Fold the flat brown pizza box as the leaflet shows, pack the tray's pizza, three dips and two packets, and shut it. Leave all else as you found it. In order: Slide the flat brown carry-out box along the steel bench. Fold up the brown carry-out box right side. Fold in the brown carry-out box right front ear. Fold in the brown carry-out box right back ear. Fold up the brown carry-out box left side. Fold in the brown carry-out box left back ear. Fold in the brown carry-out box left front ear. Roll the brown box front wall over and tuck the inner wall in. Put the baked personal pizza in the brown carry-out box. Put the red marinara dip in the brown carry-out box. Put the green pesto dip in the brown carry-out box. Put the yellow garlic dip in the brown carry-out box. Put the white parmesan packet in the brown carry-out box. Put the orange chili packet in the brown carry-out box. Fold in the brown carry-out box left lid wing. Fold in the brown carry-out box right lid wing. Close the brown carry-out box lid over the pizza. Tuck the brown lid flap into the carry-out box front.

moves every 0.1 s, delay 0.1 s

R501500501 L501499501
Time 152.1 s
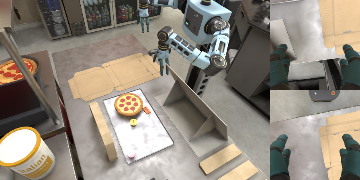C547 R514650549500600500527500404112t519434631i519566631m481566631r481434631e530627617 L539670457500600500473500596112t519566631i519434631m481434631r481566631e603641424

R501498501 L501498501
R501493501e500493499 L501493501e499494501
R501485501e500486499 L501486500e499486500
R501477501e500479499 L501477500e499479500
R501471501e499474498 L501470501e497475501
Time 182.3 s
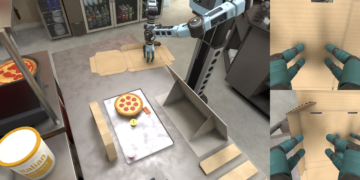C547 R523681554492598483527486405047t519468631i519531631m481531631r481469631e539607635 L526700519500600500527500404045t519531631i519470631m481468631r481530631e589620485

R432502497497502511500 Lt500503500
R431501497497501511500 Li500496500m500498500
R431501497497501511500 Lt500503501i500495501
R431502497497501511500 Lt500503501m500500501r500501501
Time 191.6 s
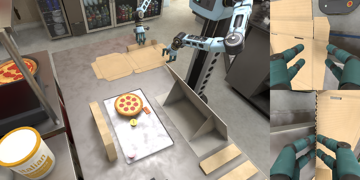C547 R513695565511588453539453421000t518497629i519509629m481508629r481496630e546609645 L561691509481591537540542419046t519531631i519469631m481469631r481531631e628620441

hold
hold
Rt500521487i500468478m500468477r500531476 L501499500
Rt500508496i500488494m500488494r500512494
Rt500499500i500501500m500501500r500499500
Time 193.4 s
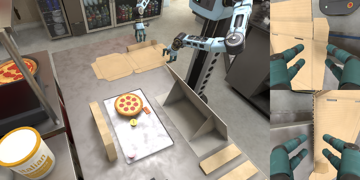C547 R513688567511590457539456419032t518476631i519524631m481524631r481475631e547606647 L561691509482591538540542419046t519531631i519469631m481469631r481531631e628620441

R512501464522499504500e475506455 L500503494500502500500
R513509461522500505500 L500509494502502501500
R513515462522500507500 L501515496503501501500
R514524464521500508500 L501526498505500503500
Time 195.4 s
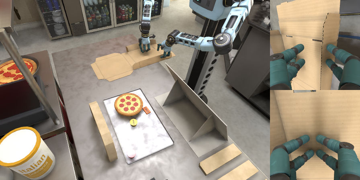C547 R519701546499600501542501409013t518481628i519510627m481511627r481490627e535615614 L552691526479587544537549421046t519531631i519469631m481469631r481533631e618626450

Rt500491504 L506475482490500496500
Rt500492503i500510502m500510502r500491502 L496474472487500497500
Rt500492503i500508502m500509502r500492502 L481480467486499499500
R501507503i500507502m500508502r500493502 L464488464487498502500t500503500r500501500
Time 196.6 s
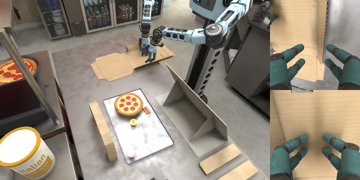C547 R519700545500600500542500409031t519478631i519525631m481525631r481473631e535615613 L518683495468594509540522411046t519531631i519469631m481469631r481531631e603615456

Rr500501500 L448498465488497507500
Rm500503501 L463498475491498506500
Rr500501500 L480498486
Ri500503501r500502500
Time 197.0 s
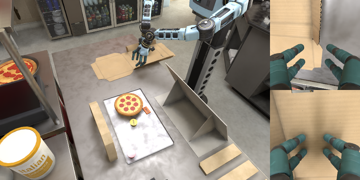C547 R519700545500600500542500409036t519473631i519526631m481526631r481474631e535615614 L502683485462592498541515410046t519531631i519469631m481469631r481531631e594613465

Rt500495501m500502500
Ri500502501m500501500
Rt500496501r500503500
hold
Rt500497502m500500501 L500501501
Ri500501501r500504500 L498501501
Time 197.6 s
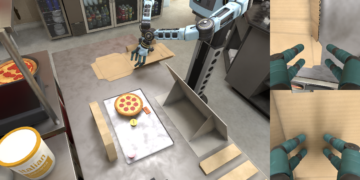C547 R519700545500600500542500409036t519473631i519526631m481526631r481474631e535615614 L501682484460592496541514410046t519531631i519469631m481469631r481531631e594613466

Rt500498501m500499500
Rt500498501r500501500
Rt500499501m500498500r500499500
Ri500500501m500498500 L500500501
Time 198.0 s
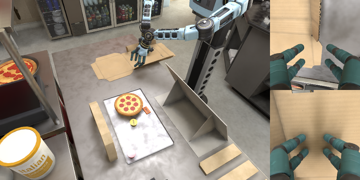C547 R519700545500600500542500409036t519473632i519526632m481526632r481477631e535615614 L500683484460592496541514410046t519531631i519469631m481469631r481531631e593613466

Rt500500501i500499500
Rt500501500m500497500
Rm500497499 L499509504
L497526508
Rt500502500 L493536513
Rt500502500i500498500m500499500 L488534518
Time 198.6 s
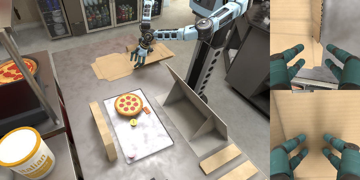C547 R519700545500600500542500409036t519474632i519526631m481524631r481476631e535615614 L500687486461592496541514410046t519531631i519469631m481469631r481531631e592616471

L485521524
Rt500503500i500497500m500501500 L485504530
Rr500499500 L491493535
Ri500496500 L501488538
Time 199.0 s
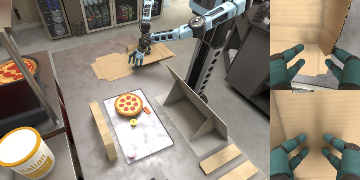C547 R519700545500600500542500409036t519474631i519526631m481523631r481476631e535615614 L496694492461592496541514410047t519532631i519469631m481469631r481531631e588617483

Rt500503500 L515490535
Rt500504500i500495500 L528494527500499500500t500498500e510502469
Rr500498500 L537500516
L541506503
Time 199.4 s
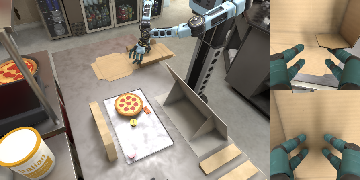C547 R519700545500600500542500409036t519474631i519527631m481524631r481476631e535615614 L500691504460592496542514410047t519532631i519469631m481469631r481531631e590617477

Rt500505499i500494499r500499500 L535509496t500499499
Ri500493499
Rr500501500 L503495498
Ri500493499 L484476502t500501500
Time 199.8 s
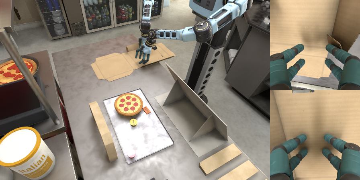C547 R519700545500600500542500409034t519476631i519526631m481524631r481474631e535615614 L510693504460592496542514410045t519530631i519469631m481469631r481531631e594618469

L479464506
Rr500503500 L487462508501501498500
Rt500500501i500493499 L508472511502501496500
Rt500499501i500493500 L535486512503501493500e509494479
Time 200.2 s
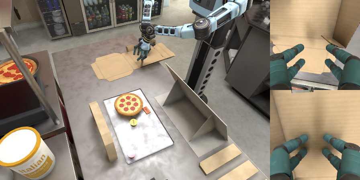C547 R519700545500600500542500409031t519479630i519525631m481524631r481474631e535615614 L505682505461592497542514410045t519530631i519469631m481469631r481531631e592614470

Ri500492500r500504501 L555497513504501491500
Rt500497501 L567503513505501490500
Ri500496500 L570505514505502490500
Rt500496501i500497500r500504500 L572506515505502490500
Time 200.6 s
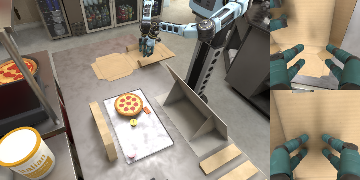C547 R519700545499600500542500409027t519479631i519522631m481524631r481474631e535615614 L522680509469595501542514410045t519531631i519469631m481469631r481531631e598614460

Ri500498500 L572506515505502489500
Rt500496501r500505500 L572506515505501489500e524504479
Rt499495501i500499501 L571506515505501489500
Rr500506500 L571505515505501489500
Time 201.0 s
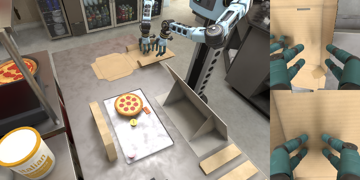C547 R519700545499600500542500409027t519478631i519521631m481524631r481474631e535615614 L546682514479598506542515410045t519531631i519469631m481469631r481531631e607616452

Ri500500501 L570507515505502489500
Rt500495500i500501500 L567509515504502489500
Rr500506499 L552519515503501491500
Ri500502500r500506499 L530534516
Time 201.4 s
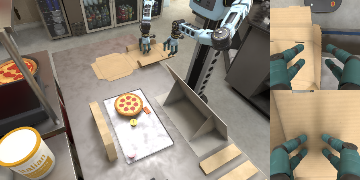C547 R519700545499600500542500409030t518476631i519522631m481524631r481475632e535615614 L566684517489599511542514410045t519531631i519469631m481469631r481531631e613618448

Rr500506499 L511539519
Rt500499501 L500533523
Ri500502501 L493516527
L487499529
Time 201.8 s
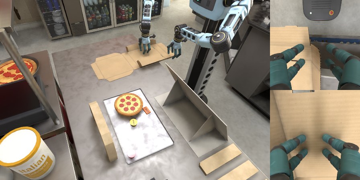C547 R519700545499600500542501409033t518474631i519523631m481525631r481476631e535615614 L573696524494599512542513410045t519531631i519469631m481469631r481531631e612625454

Rt501500501 L477488525
Ri500503501m500500501r500501500 L468484517
Rt501501501r500497500 L462488504
Rr500496501 L460494490e486490506
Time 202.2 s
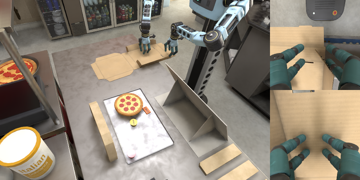C547 R519700545500600500542501409033t518474631i519523631m481524631r481480631e535615613 L566693532494599512542513410045t519531631i519469631m481469631r481533631e605625460

Rt501501501i500504502 L468499485r500498500e492491501
Ri500504501r500497500 Lr500498500
Rt500501500 L494495496
Rt500502500 L504484503
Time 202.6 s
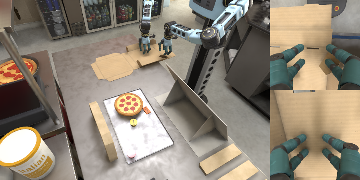C547 R519700545500600500543501410032t519474631i519523631m481525631r481476631e535615614 L556692528494599512542514410045t519531631i519469631m481469631r481531631e603623461

Ri500504501 L508474507
L510469509r500500499
Rm500499500 L509473508
Ri500505501 L506483506r500501500
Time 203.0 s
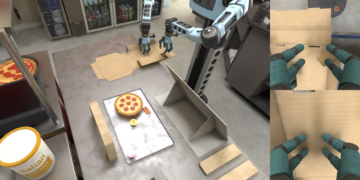C547 R519700546500600500542500409033t519475631i519523631m481525631r481476631e535615614 L558684530494599512542514410045t519531631i519469631m481469631r481530631e602621460

Rt501503500
hold
hold
Ri500505501
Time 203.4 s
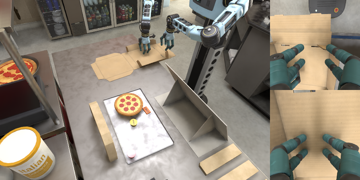C547 R519700546500600500543500410033t519475631i519524631m481525631r481475631e535615614 L559681532494599512542514410045t519531631i519469631m481469631r481531631e602620460

Rm500498500
Rt500503500 L501500500500503500500
Ri500505501 L505502504496515501500
L510504509492528503500
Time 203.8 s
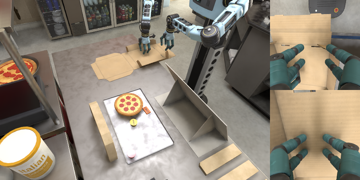C547 R519700546500600500543500410033t519475631i519524631m481525631r481475631e535615614 L559681532494599512542514410045t519531631i519469631m481469631r481531631e602620460

Rt500504500 L514506514488539504500
Ri500506501 L516506515487543505500
L516506515486545505500e480488519
Rm500497500 L516507515486545505500e480487520
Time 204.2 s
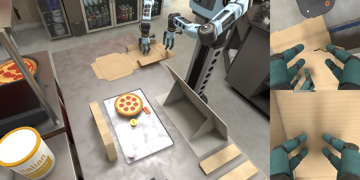C547 R519700546500600500542500409033t519475631i519524631m481525631r481475631e535615614 L563683535493600504506504400046t519531631i519469631m481469631r481531631e598618464

L516507515486545504500
L517507515486545504500
Rm500496500 L517507514486545504500
L517507514486544505500
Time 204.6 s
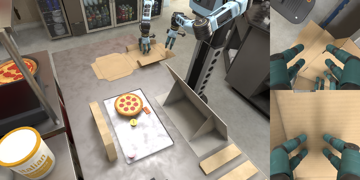C547 R519700546500600500542500409033t519475631i519525631m481525631r481475631e535615614 L569685540485599492450485415046t519531631i519469631m481469631r481531631e590614473

Rt500504500i500504501 L517509514486542506500
L517512513485539507500
L516522511484528512500
Ri500503501m500495499 L515533509485517517500e498520539
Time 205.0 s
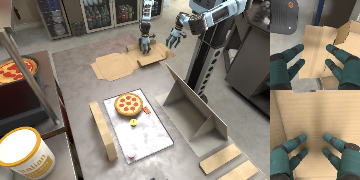C547 R519700546499600500542500409034t519475631i519525631m481525631r481475631e535615614 L573688544474596487421471446046t519531631i519469631m481469631r481531631e587612479

L510540507488508518500e509536533
L505540504492503516500e518543521
Ri500502501m500499500 L497531498496501510500e520537506
Ri500501501m500502500 L491520494e517525495
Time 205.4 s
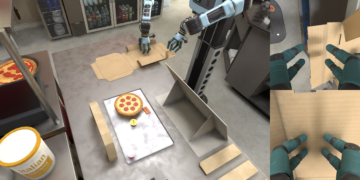C547 R519700546500600500542500409034t518476631i519526631m481521631r481475631e535615614 L576699547455586478422450464046t519531631i519469631m481469631r481531631e589621490

L485508490e509510488
Ri500500501m500503500 L481499488501500499500
L482487489503500495500
Rt501504499i500500501 L485477491505500491500
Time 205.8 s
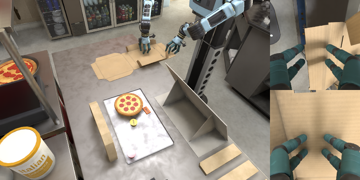C547 R519700546500600500542500409034t518476631i519526631m481523631r481475631e535615614 L572704544451584477423446465046t519531631i519469631m481469631r481531631e593626488

Ri500499501 L487468492508499485500
L484462491510499480500
R503508501500500500500 L477460488512500475500
Rt500501500 L470461485514500472500i500505499
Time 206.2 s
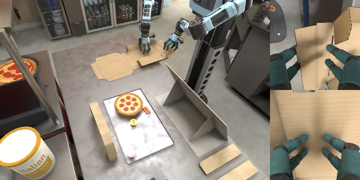C547 R519700545500600500542500409030t519478631i519525631m481524631r481475631e535615614 L568695542465592483417461461049t519531631i519466631m481468631r481531631e591620479

Rt499500500r500502500 L462466482514500474500
Rt499499500 L457473479513500477500i500506499
L453481477511500480500
Rt500498501r500503501 L454488478510500483500
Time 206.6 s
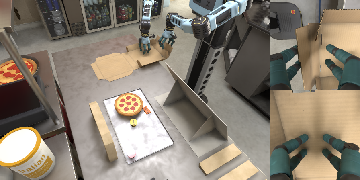C547 R519700545500600500542500409029t519479630i519524631m481524631r481474631e535615614 L556683536497600497409496458048t519531631i519467631m481468631r481531631e590612471

Rt500498501 L468493485507500489500i500505500m500502501
Rt500497501 L488496495i500505500
R502507502r500504501 L517495509500500502500i500506500
R502503502t500496500 L541492519497499506500m500502500
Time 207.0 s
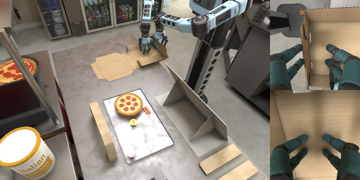C547 R519700545500600500542500409030t519478631i519524631m481524631r481475631e535615614 L547681532509599504410510458047t519531631i519468631m481468632r481531631e590612472

R501486505498500499500r500504500 L552486521496497507500m500500499
R499468508494500498500t500498500e497483524 L551481516497494506500
R495456517486500496500t500501500r500501499 L545484501500487502500i500502499
R492456527479500494500i500499499r500499499 L539490486502479498500i500499500
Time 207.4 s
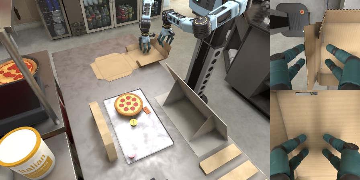C547 R519695547501600496542496409035t519474631i519525632m481524631r481478631e535611621 L561677538501600501411502454042t519531631i519473631m481469631r481531631e592611467

R490468534476500492500r500498500 L534497475504473496500i500497500e526503466
R488479536475501492500r500498500 L531501471505471495500i500496500e530503465
R486491536477501493500 L529503470505471495500
R485499536479502494500 L528503470505472494500i500498500
